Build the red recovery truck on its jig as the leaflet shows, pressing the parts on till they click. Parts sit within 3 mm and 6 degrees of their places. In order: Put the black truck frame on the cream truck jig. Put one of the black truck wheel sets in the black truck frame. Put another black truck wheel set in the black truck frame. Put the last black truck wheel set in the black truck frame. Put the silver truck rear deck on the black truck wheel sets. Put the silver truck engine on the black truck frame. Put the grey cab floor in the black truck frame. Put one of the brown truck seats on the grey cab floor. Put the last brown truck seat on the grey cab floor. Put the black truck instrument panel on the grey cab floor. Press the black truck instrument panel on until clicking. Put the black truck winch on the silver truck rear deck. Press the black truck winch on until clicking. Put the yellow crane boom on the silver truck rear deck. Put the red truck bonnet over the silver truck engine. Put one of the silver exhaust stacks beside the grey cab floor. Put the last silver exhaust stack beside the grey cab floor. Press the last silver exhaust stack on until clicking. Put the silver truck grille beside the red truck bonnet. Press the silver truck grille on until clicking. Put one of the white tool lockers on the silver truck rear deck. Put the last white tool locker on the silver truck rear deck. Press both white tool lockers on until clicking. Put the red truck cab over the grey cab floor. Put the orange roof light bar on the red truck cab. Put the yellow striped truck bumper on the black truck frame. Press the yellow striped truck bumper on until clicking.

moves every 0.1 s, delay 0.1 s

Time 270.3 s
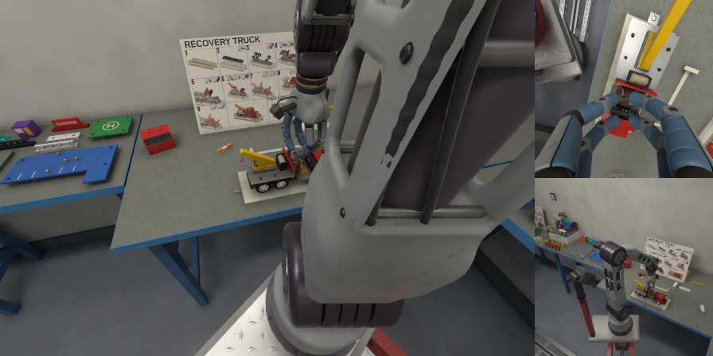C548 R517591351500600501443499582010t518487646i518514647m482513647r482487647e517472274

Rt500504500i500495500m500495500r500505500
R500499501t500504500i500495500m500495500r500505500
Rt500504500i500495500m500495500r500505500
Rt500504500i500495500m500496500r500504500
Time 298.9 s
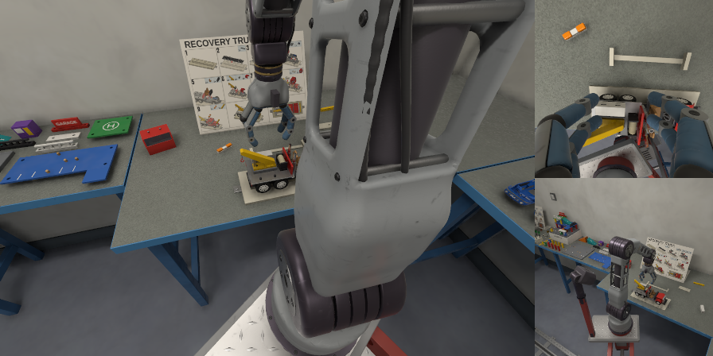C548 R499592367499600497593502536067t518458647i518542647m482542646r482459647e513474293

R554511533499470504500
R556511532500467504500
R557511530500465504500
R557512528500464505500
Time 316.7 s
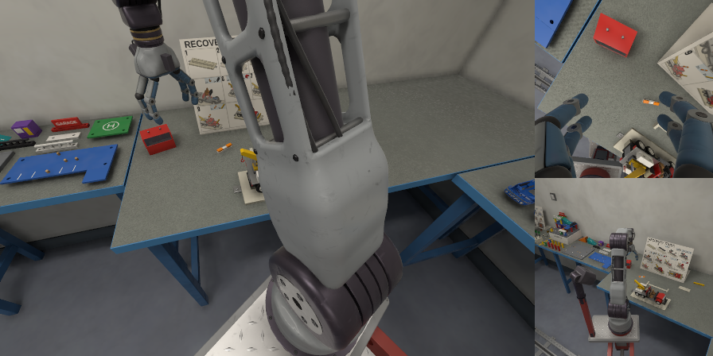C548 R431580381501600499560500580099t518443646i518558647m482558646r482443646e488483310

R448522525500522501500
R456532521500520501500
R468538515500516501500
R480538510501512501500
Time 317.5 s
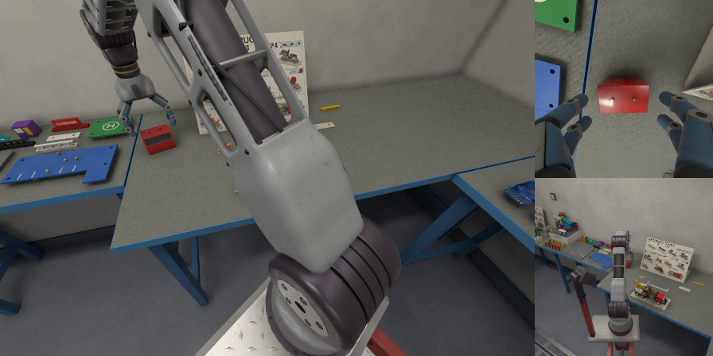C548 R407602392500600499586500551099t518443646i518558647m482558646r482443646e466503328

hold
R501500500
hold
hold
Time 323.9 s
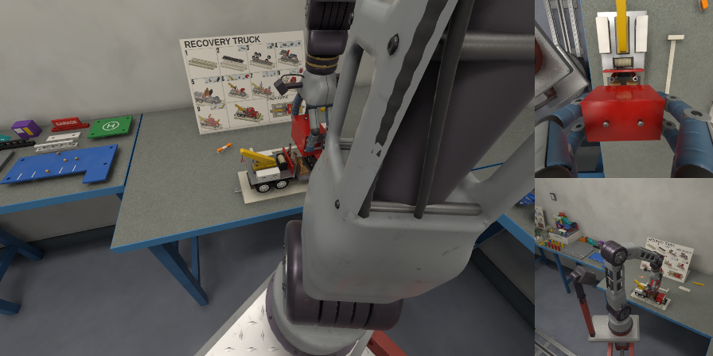C548 R522585356500600500475500597079t518452647i518547647m482547646r482452646e517472276

hold
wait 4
R500501500
R500504500
R500509500
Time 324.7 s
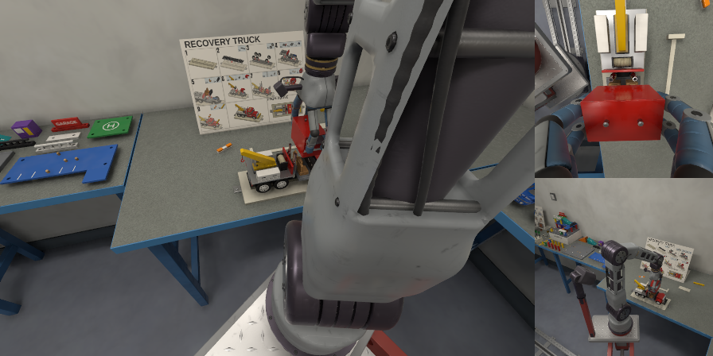C548 R522586356500600500476500597079t518452647i518547647m482547646r482452646e517472277

R500513500
R500518500
R500520500
R500522500
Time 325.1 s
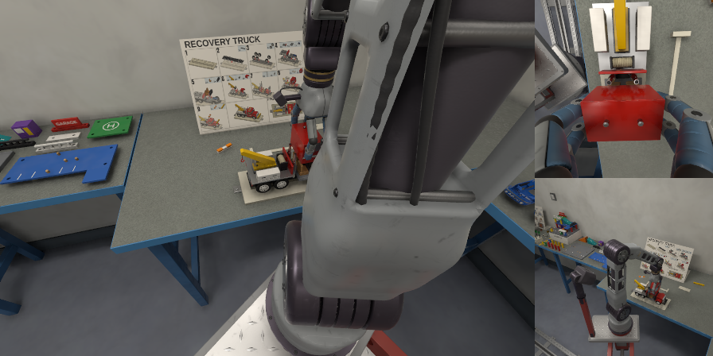C548 R522592356500600500476500597079t518452647i518547647m482547646r482452646e517472280

R500522500
R500520500
R500517499
R500514500
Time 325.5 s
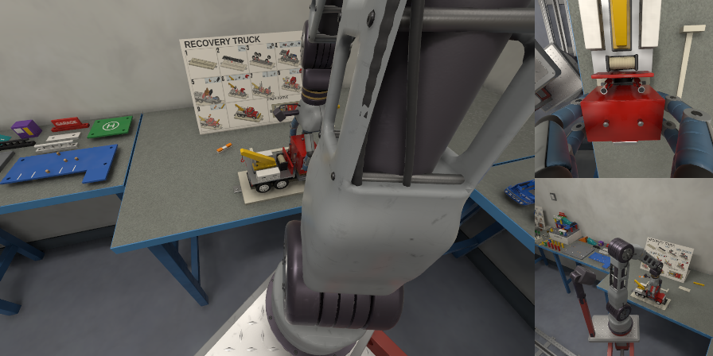C548 R522600356500600500476500597079t518452647i518547647m482547646r482452646e518473287

R500511500
R500507500
R500503500
R500501500
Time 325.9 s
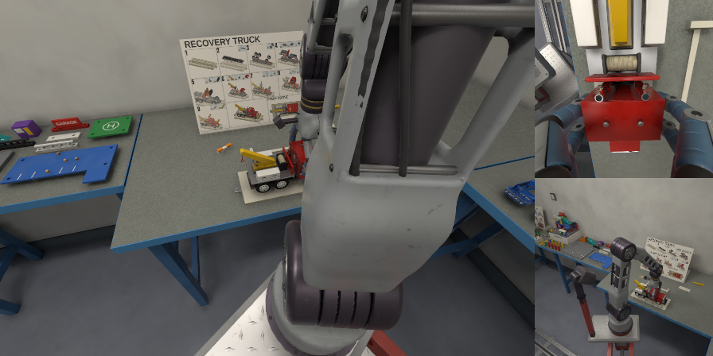C548 R522605356500600500476500597079t518452647i518547647m482547646r482452646e518473291

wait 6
R500502500
R500505500
R500507500
R500509500
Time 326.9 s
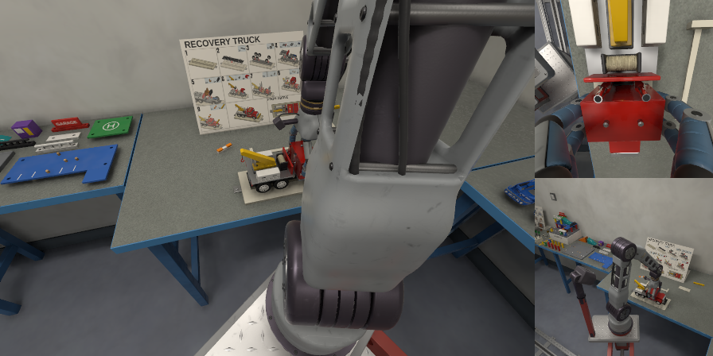C548 R522605356500600500476500597079t518452646i518547646m482547646r482452646e518473292

R500511500
R500512500
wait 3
R500507500t500520498i500471496m500471496r500530496
R500502500t500501500i500500501m500500501r500500501
R500501500t500499500
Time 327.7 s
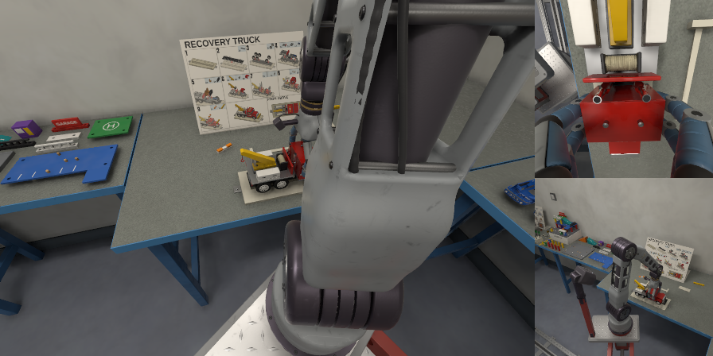C548 R522605356500600500476500597079t518452646i518547646m482547646r482452646e518474292

R500500500i500501500m500501500r500500501
R500496500t500499500r500501500
R500489500i500500499m500500499r500500499
R500480500t500496500i500504500m500504500r500496500
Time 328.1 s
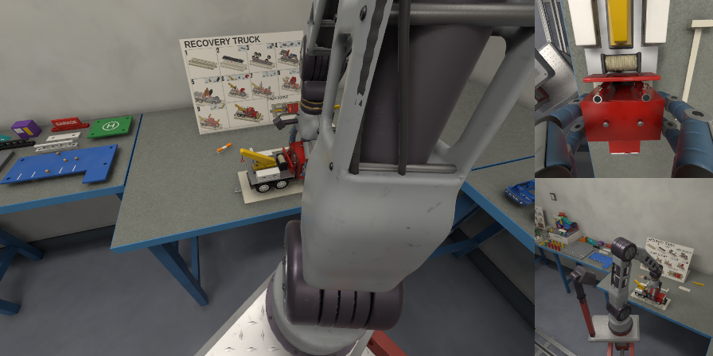C548 R522605356500600500476500597084t518449646i518549647m482550647r482449647e518473291

R500474500t500492500i500508500m500508500r500492500
R500474500i500509500
R500479500t500496500i500505500r500496500
R500488500
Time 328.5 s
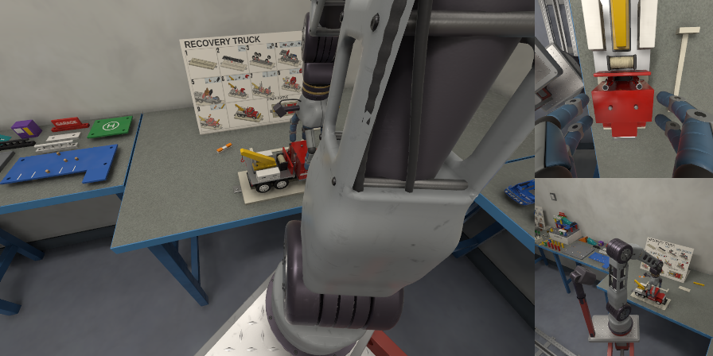C548 R522596356500600500476500597097t518442646i518556647m482556647r482443647e518472284

R500495500t500501500
hold
hold
hold
R498493501500499500500t500504500i500496500m500496500r500503500
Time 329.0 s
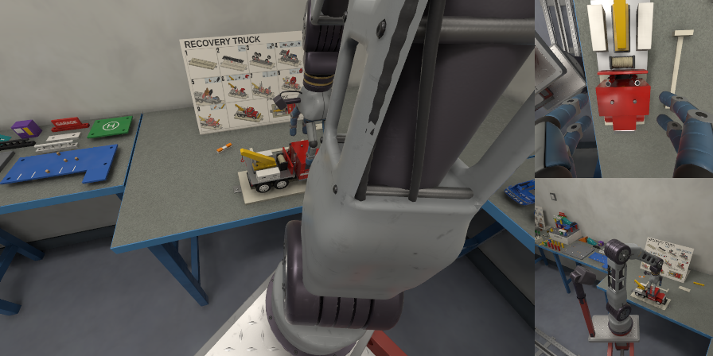C548 R522593356500600500476500597099t518442646i518558647m482557646r482442647e517472282

R495486503t500508500i500493500m500493500r500507500
R486483508500497500500t500511500i500490500m500490500r500510500
R476486513500496500500t500509500i500489500m500489500r500511500
R467490517500494500500t500506500i500488500m500488500r500511500
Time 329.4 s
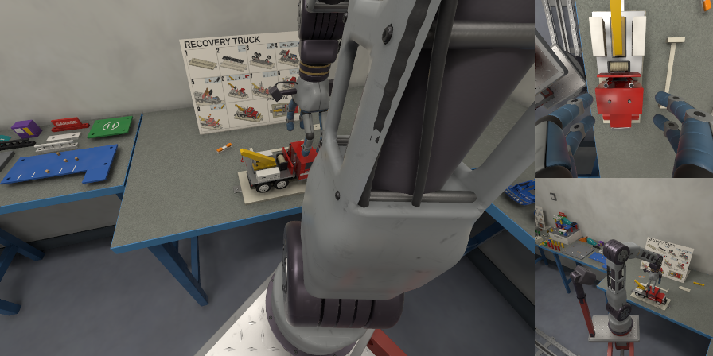C548 R518588358500600500473500596083t518451646i518550646m482550646r482450647e517472280

R463494518500494500500t500504500i500488500m500488500r500512500
R461497519500493500500t500504500i500488500m500488500r500512500
R461498519500493501500t500506500i500488500m500488500r500512500
R461500520500492501500t500507500i500488500m500488500r500512500
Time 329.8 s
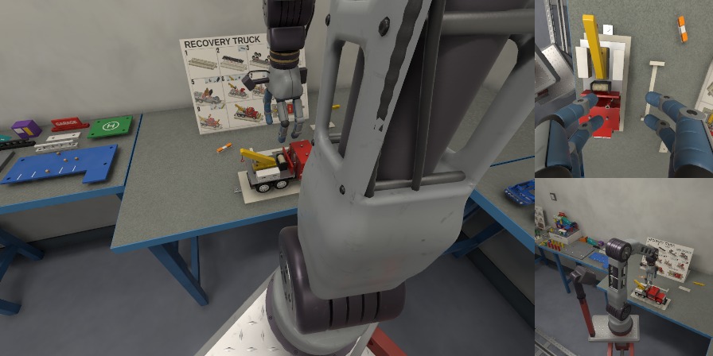C548 R503585365501600500464501593063t518457646i518536647m482536646r482463647e515473285

R462500520500492501500t500509500i500488500m500488500r500512500
R462500520500492501500t500510500i500488500m500488500r500512500
R462501519500492501500t500511500i500495500m500495500r500505500
R462503519500492501500t500512500i500495500m500495500r500505500
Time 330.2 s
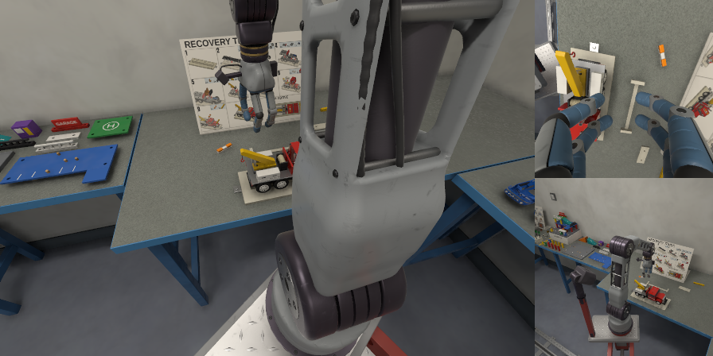C548 R488585374501600499454501589039t518468646i518523647m482522647r482477647e511474295

R462504519500492500500t500508500i500499500m500499500r500501500
R463508519500492500500t500503499i500491498m500491498r500510498
R464514518500493501500t501500500i500499500m500499500r500502500
R469523516500493501500t500503500
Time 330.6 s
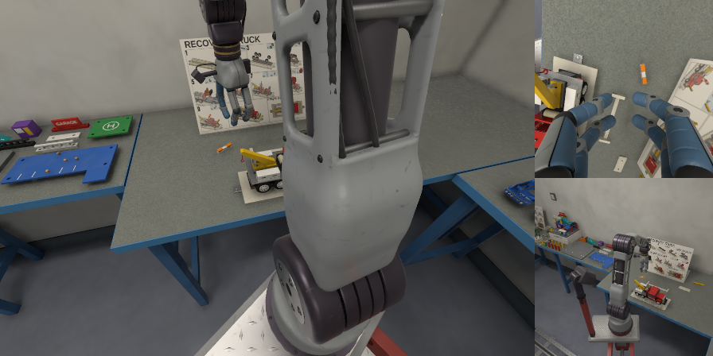C548 R473587381501600499445501583025t518477646i518518646m482518646r482482646e504477305

R474530514501493501500t500506499i500494498m500494498r500506498
R481536510501493501500t500500501i500501500m500502500r500498500
R486538507500493501500t500501501
R491539504500494500500t500500501
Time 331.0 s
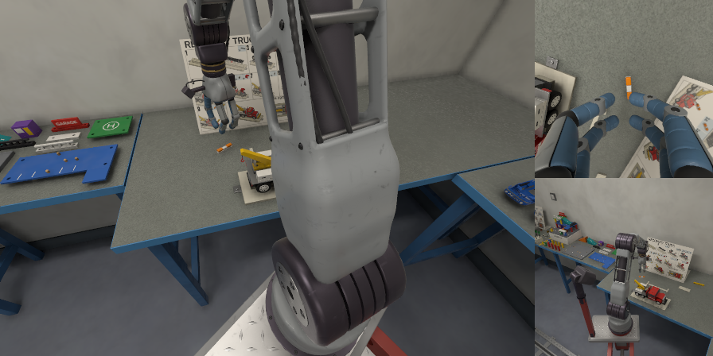C548 R463600386500600499437501578020t518480646i518516645m482516645r482484646e497483315

R494536503500495500500m500502501
R497528502
R498520502
R500510500
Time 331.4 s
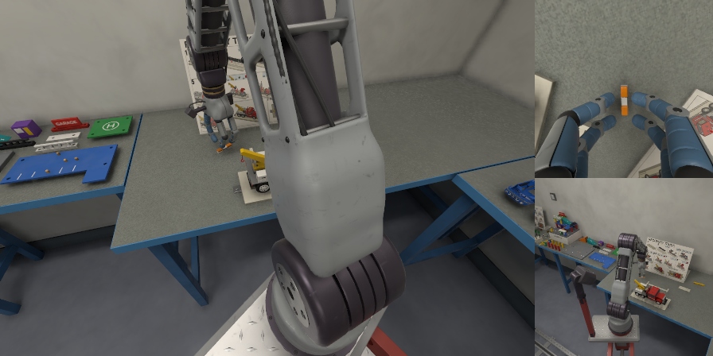C548 R461613388500600499433501574022t518481647i518519646m482519646r482481646e492488324

hold
hold
R500500500
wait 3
R500502500
R500504500
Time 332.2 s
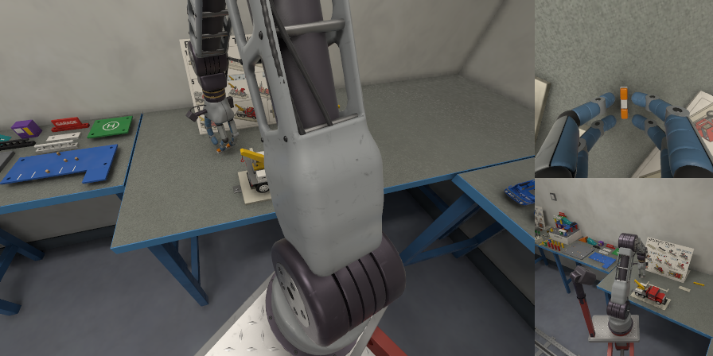C548 R461615388500600499433501574022t518481647i518519646m482519647r482481646e492489325

R500508500
R500510500
R500510500
R500507500
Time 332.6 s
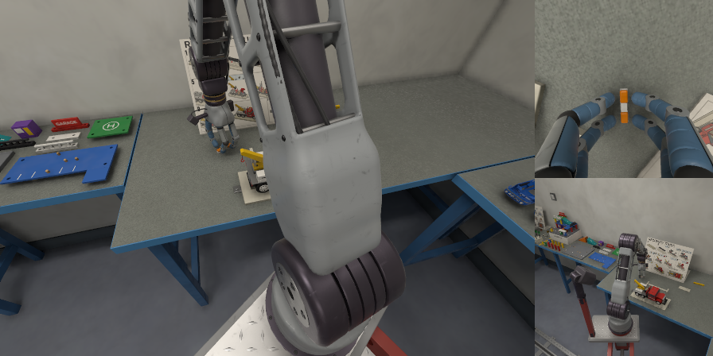C548 R461618388500600499433501574022t518481647i518519646m482519647r482481646e491490326

R500504500
R500503501
hold
hold
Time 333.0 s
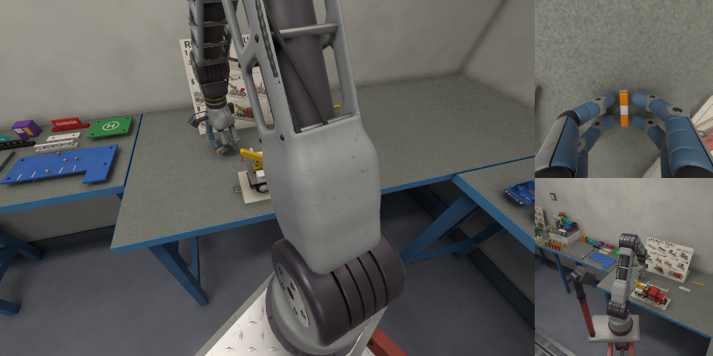C548 R461620388500600499433501574022t518481647i518519646m482519647r482481646e490491328

hold
Rt500502500i500500501m500498500r500501501
Rt500505500i500496501m500495500r500504501
Rt500505500r500505500
Rt500505500i500495500m500495500r500506500
Rt500505500i500494500m500495500r500506500
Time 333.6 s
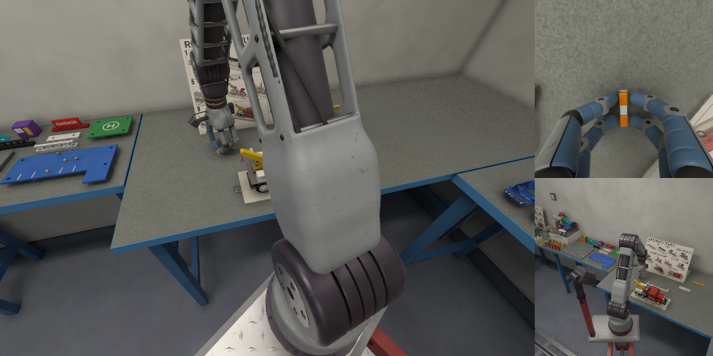C548 R461620388500600499433501574015t518485647i518516647m482515647r482484647e490491328

Rt500505500i500494500m500495500r500506500
Rt500505500i500494500m500495500r500506500
Rt500504498i500493497m500494498r500507497
Rt500511495i500483492m500484493r500516492
Rt500517491i500474486m500476487r500525486
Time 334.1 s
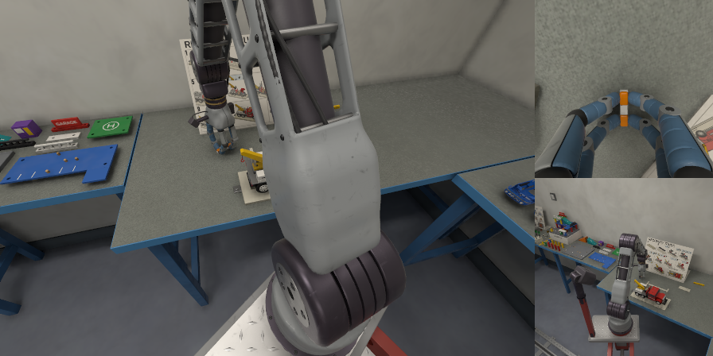C548 R461620388500600499433501574008t518488648i518513648m482512647r482488648e490491328

Rt500518490i500474485m500474485r500526485
Rm500475486r500525487
hold
Ri500475487
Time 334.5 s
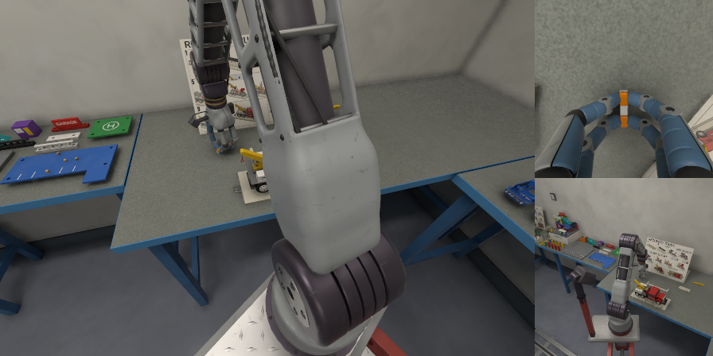C548 R461620388500600499433501574006t518489646i518511646m482511646r482489646e490491328

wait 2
R500492499
R502484498500501500500
R511477494500509500500
R523476488500519500500
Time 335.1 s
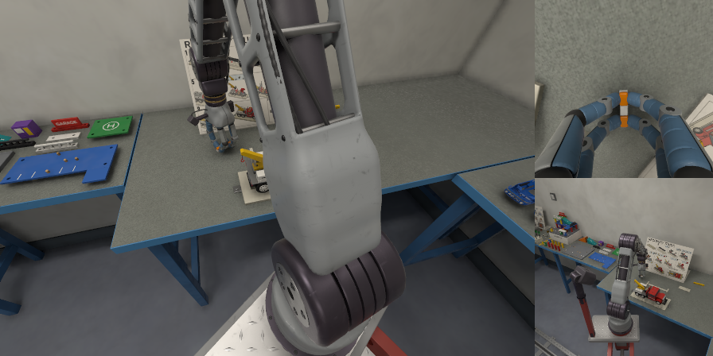C548 R461617387500600499433501574006t518489646i518511646m482511646r482489646e491490326

R535473482500530500500
R542473477500539500500
R545472476500545500500
R545472476500547500500
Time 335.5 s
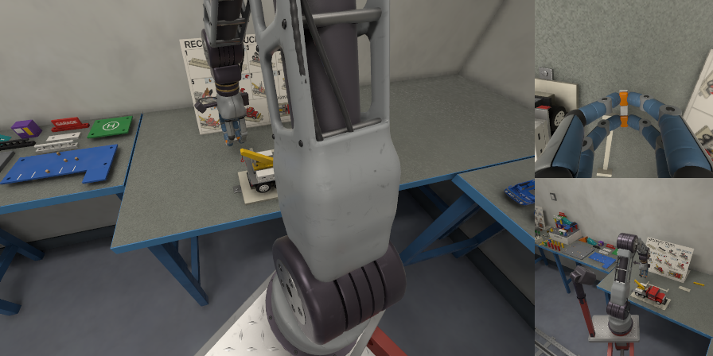C548 R474606381500600499465500594006t518489646i518511646m482511646r482489646e500482315

R544472477499547500500
R543473477499548500500
R542473478499548499500
R543472478499548499500
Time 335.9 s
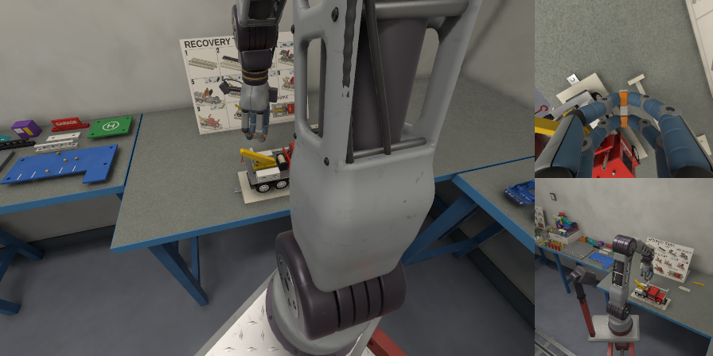C548 R491595371499600500530501595006t518489646i518511646m482511646r482489646e510475299

R545470477499548499500
R546469476500547499500
R545476476500542499500
R541487478499535499500
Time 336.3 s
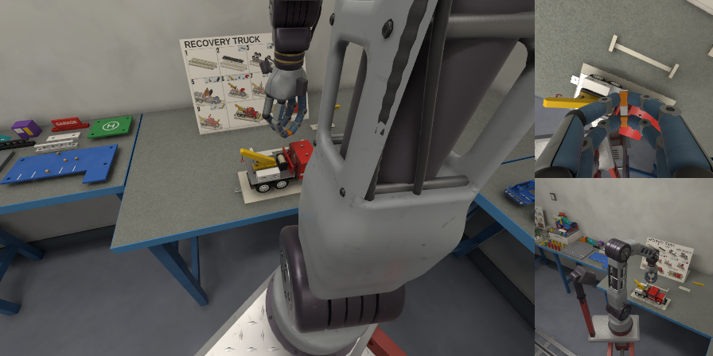C548 R509584362499600500583501556006t518489646i518511646m482511646r482489646e516472281

R527509486499521499500
R512526494
R502531499
R500522500
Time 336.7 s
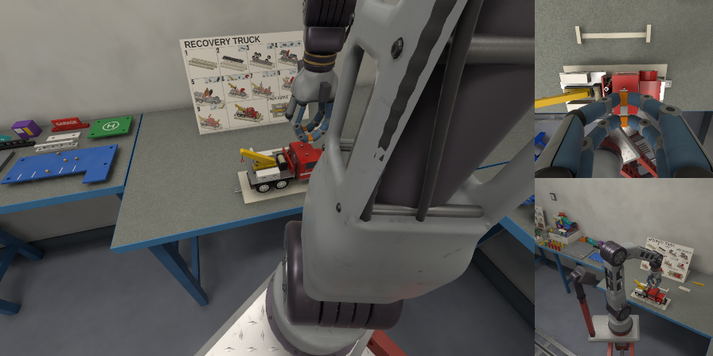C548 R520585355499600499597501526006t518489646i518511646m482511646r482489646e517472276

R499512501
hold
R500500500
hold
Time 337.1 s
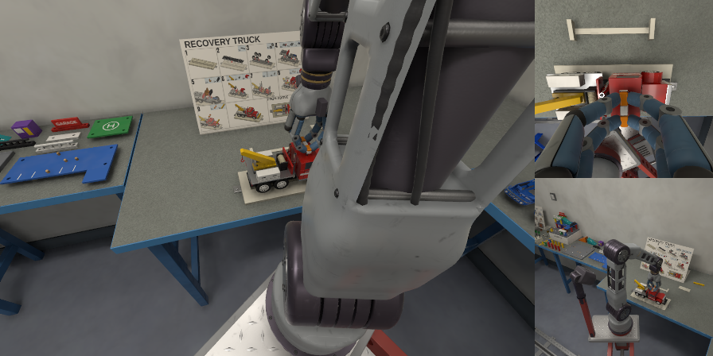C548 R520591355500600499597500526006t518489646i518511646m482511646r482489646e517472280

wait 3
R500502500
R500504500
R500506500
R500507500
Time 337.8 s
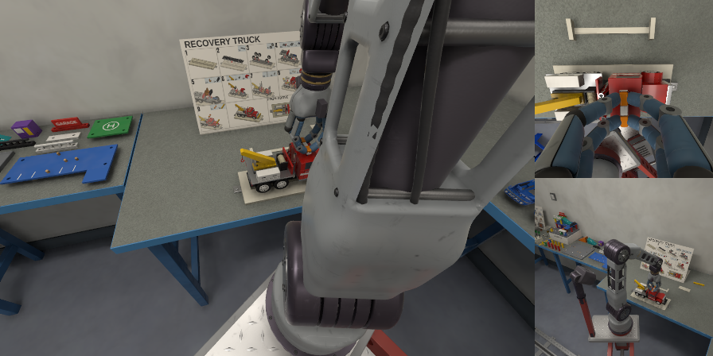C548 R520592355500600499596500526006t518489646i518511646m482511646r482489646e517472281

R500506500
R500504500
hold
hold
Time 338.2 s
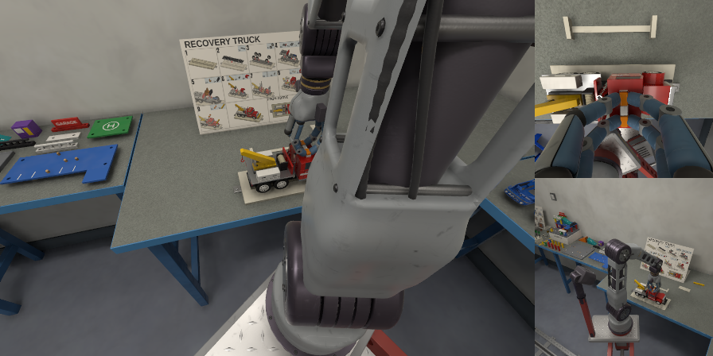C548 R520594355500600499596500526006t518489646i518511646m482511646r482489646e517472282

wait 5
R500502500
R500504500
R500506500
R500507500
R500508499
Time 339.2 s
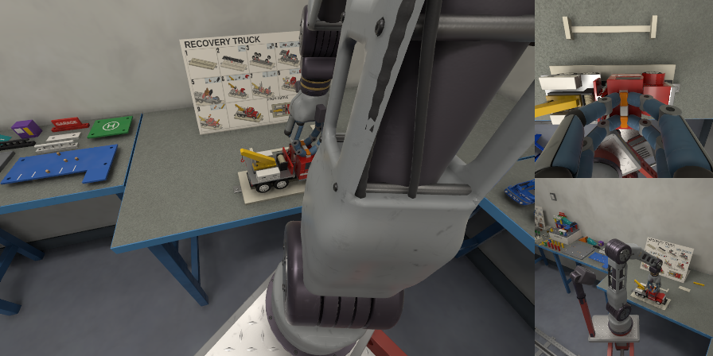C548 R520595356500600500596500526006t518489646i518511646m482511646r482489646e517472283

R500509499
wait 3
R500505499t500509496i500487494m500487494r500513494
R500502499t500501500i500499500m500499500r500501500
R500501499t500499500i500501500m500501500r500499500
R500500500
R500498500t500499500
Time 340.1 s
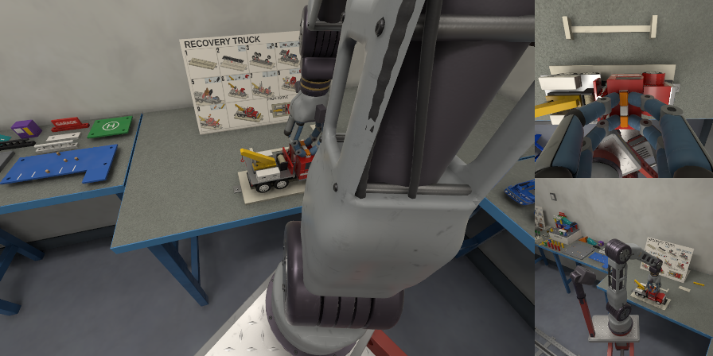C548 R520595355500600500597500526009t518488646i518513646m482513646r482487646e517472283

R500494500i500501500m500501500r500499500
R500490500t500498500i500502500m500502500r500498500
R500489500t500498499
R500493500i500502500r500498500
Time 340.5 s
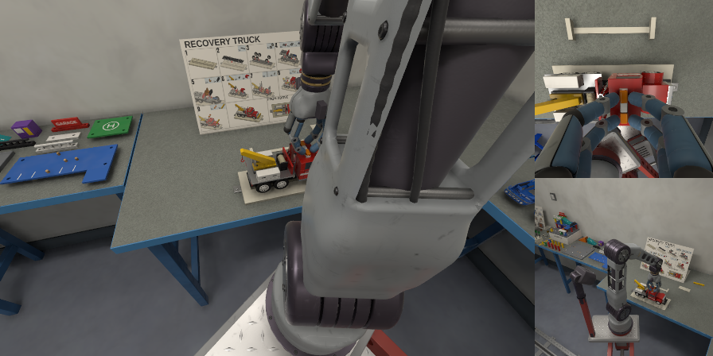C548 R520592355500600499596500526012t518486646i518514647m482514646r482486646e517472281

R500497500t500499500m500501500
Rt500499501m500501500
Rt500499501m500501500r500499500
hold
R501497502t500496500i500504500m500504500r500496500
R502492505t500493500i500507500m500507500r500493500
